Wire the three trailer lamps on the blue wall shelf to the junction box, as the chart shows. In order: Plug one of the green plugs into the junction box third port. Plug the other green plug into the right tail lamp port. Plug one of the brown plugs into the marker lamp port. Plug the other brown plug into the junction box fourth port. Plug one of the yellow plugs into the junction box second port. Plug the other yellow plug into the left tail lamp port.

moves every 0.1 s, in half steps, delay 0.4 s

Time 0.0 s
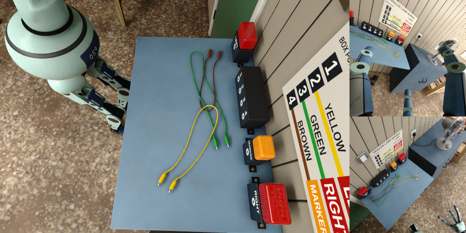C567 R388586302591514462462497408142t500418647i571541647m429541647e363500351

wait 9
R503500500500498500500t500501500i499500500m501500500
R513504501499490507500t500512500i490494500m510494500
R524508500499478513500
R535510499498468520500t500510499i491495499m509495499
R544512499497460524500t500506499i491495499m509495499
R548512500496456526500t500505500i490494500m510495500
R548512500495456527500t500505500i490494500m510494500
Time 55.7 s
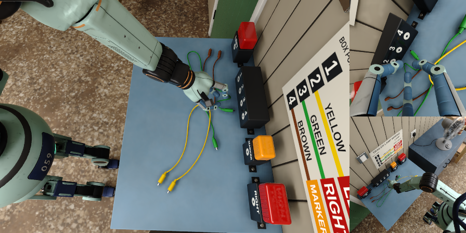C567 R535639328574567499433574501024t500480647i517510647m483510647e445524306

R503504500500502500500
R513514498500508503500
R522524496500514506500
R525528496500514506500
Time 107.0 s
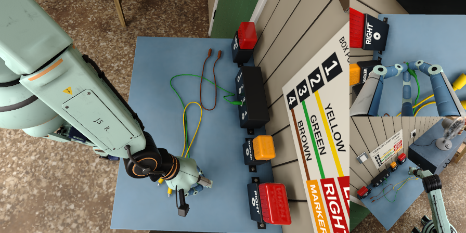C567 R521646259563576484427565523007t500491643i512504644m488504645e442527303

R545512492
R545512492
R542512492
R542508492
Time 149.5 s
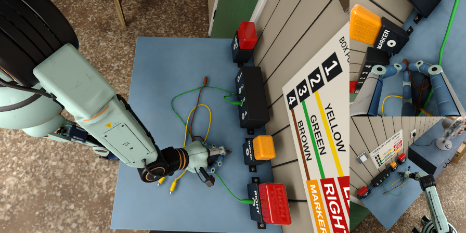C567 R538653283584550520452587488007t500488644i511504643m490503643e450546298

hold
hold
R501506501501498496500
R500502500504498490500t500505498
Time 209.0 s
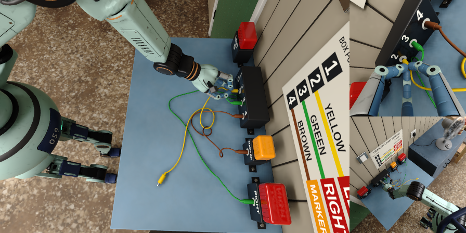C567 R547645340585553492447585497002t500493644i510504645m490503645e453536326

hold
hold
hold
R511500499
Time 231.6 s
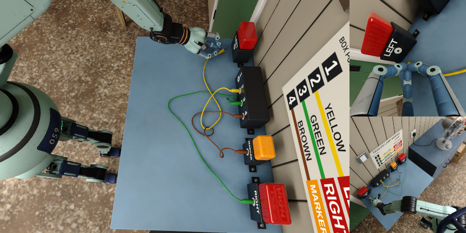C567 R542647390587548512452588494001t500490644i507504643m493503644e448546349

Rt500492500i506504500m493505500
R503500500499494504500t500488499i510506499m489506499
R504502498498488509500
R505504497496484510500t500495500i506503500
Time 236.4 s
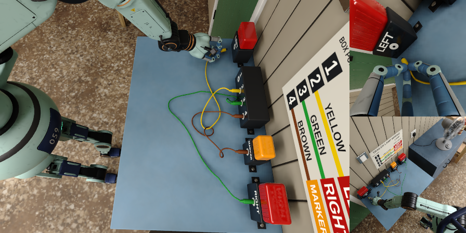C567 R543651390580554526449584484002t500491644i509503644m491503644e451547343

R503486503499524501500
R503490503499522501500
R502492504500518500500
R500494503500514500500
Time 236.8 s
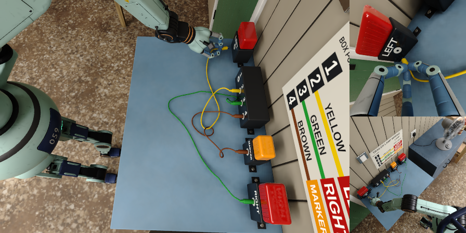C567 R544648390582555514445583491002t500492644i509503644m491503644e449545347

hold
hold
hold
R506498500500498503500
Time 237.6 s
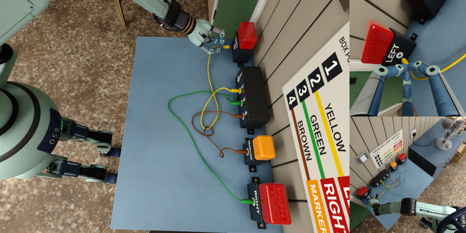C567 R544645390583556498444583501002t500492643i509503644m491503644e447547351

R503500500
hold
hold
R501502501
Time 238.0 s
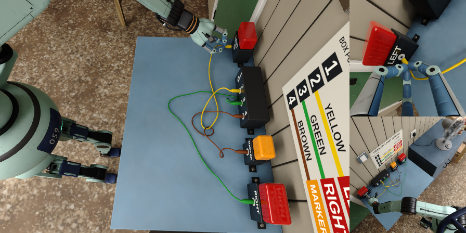C567 R546644390581558500442581500002t500492643i509503644m491503644e447546350

R506504502
R506504502
R504502501
R506500500
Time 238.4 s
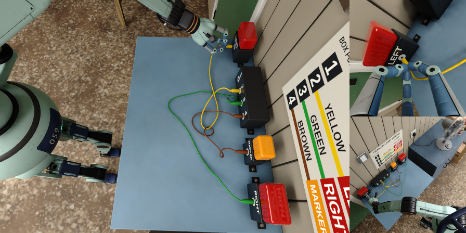C567 R547644390581558500442581500002t500492643i509503644m491503644e447546350

R508500499t500500501i495499498m505499498
R508500499m506499498
R510500498i495499498m505499498
R510498498t500501500i494498498m506498498
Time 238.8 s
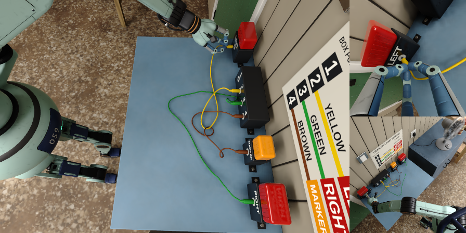C567 R548644390581558500442581500001t500492643i509503644m491503644e448548350

R511498499t500502499i493497497m507497497
Ri491496496m508495496
Rt500503498i490495495m509494495
hold
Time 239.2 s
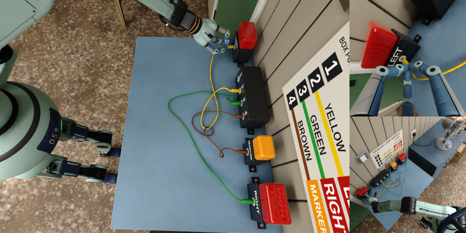C567 R549644390581559500441581500003t500492644i509504645m491505645e448548350

Rt500502499
hold
R508498499
R511498502
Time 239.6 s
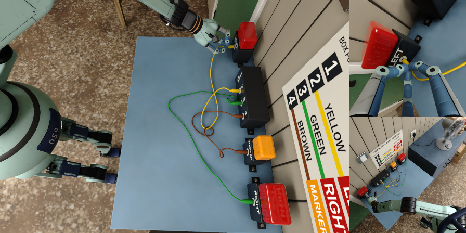C567 R549644390581559500441581500002t500494643i509505645m491505645e448549350

R514498502
R516500500
R517500499
R520500499
Rm510495495
hold
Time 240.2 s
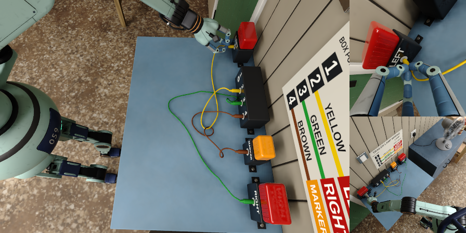C567 R550644391581559500441581500002t500494643i509505645m491505645e448549350

hold
R508500499
R503500500
R500500500
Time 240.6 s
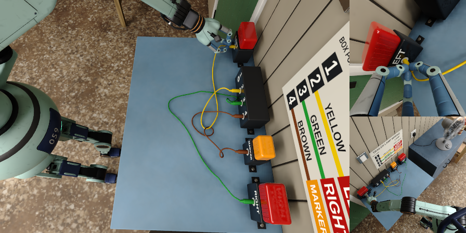C567 R551644391581559500441581500002t500494643i509506645m491505645e449550349

R499500499
R497500500
R497500500
hold
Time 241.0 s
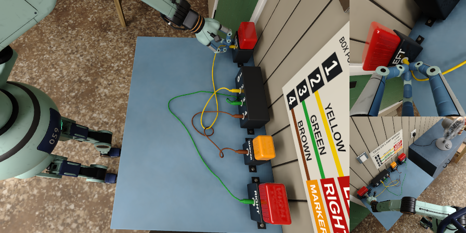C567 R551644391581559500441581500002t500494643i509505645m491505646e449549350

Ri490495495
Rm510496495
Rt500503499
hold
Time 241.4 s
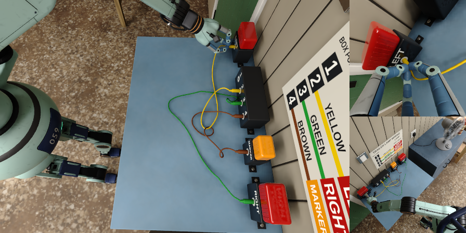C567 R550644391581558500442581500001t500494644i509504646m491504646e448549350

R500500500t500499500i495498497m506499497
Rt500491501i503503499m497503499
Rt500486503i509507501m491507501
Rt500488502i510507501m490508501
Ri507505501
Rm497502501
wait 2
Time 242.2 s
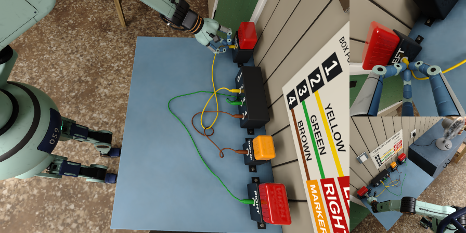C567 R550644391581558500442581500011t500485645i512506645m489506645e448549350

R497496500
R492490501t500498501i501500501m499500500
R482480500i501500500
R473468500t500494500i505503500m495503500
R462458501t500492500i507504500m493504500
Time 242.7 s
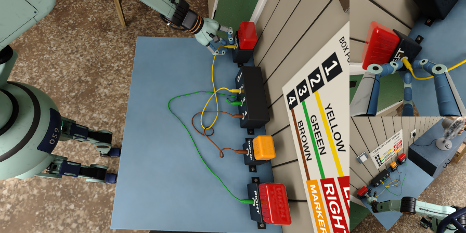C567 R550644391581558500442581500027t500479646i519511646m481511647e448549350

R451448502t500496500i504503500m496502500
R438440501t500487500i512507500m488507500
R428436503t500477500i520512500m479512500
R424432502t500468500i529516500m471517500
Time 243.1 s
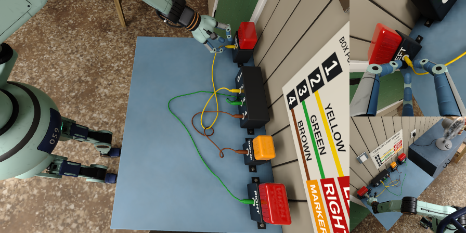C567 R546640391581558501442581500031t500476647i520512647m480512647e446543349

R426438502t500465499i532518499m468519499
R438448501t500468499i527516499m472516499
R448458502t500481499i518510499
R462470501
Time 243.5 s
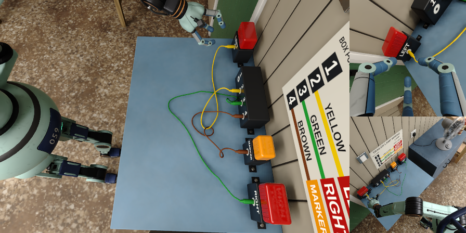C567 R533627391581558501442581500062t500460647i534519647m467519647e438528348

R476482500
R487492499
hold
hold
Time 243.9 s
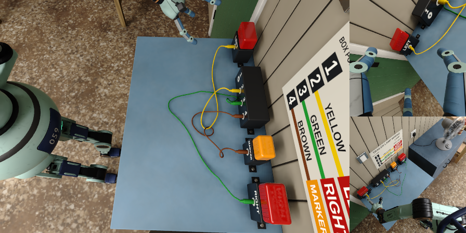C567 R519615391581558501442581500142t500419647i569540647m431540647e428516345

hold
hold
hold
hold
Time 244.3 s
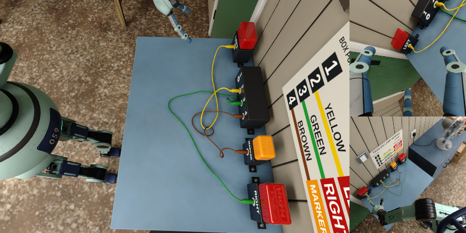C567 R516613391581558500442581500142t500418646i572541647m429541647e426513344

hold
hold
hold
hold
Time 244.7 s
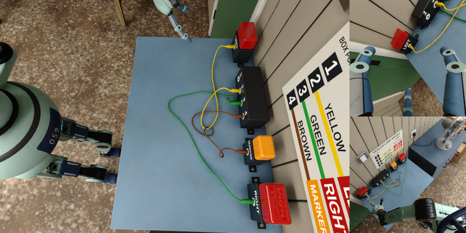C567 R516613391581558500442581500142t500418646i572541647m429541647e426513344

hold
hold
hold
hold
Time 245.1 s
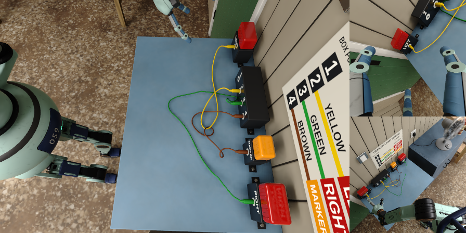C567 R516613391581558500442581500142t500418646i572541647m429541647e426513344

done
